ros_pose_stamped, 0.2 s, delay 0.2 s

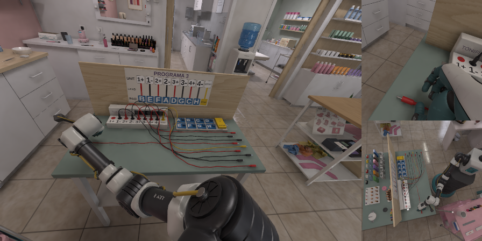R 686 -327 38, 33 23 -91, 57 -82 0, 10, tips 17 29 106, 18 65 108, 7 44 74, -10 40 66, -21 39 60. Base. Head -62 34. Camera 96 -82 574, 31 -73 -61, -88 -46 11
pose: {position: {x: 0.6858, y: -0.3267, z: 0.0377}, orientation: {x: -0.934, y: -0.290, z: -0.198, w: 0.064}}
gripper: {position: 0.0102}
thumb: {thumb_x: 0.0173, thumb_y: 0.0293, thumb_z: 0.1065}
index: {index_x: 0.0176, index_y: 0.0653, index_z: 0.1077}
middle: {middle_x: 0.0065, middle_y: 0.0437, middle_z: 0.0744}
ring: {ring_x: -0.0098, ring_y: 0.0399, ring_z: 0.0659}
little: {little_x: -0.0214, little_y: 0.0387, little_z: 0.0595}
base: {forward: 0.0000, left: 0.0000, turn_left: 0.000}
head: {pan: -1.090, tilt: 0.593}

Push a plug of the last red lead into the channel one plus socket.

pose: {position: {x: 0.6967, y: -0.3190, z: 0.0170}, orientation: {x: -0.934, y: -0.291, z: -0.196, w: 0.063}}
gripper: {position: 0.0104}
thumb: {thumb_x: 0.0169, thumb_y: 0.0286, thumb_z: 0.1064}
index: {index_x: 0.0172, index_y: 0.0655, index_z: 0.1076}
middle: {middle_x: 0.0065, middle_y: 0.0438, middle_z: 0.0738}
ring: {ring_x: -0.0099, ring_y: 0.0406, ring_z: 0.0653}
little: {little_x: -0.0212, little_y: 0.0387, little_z: 0.0596}
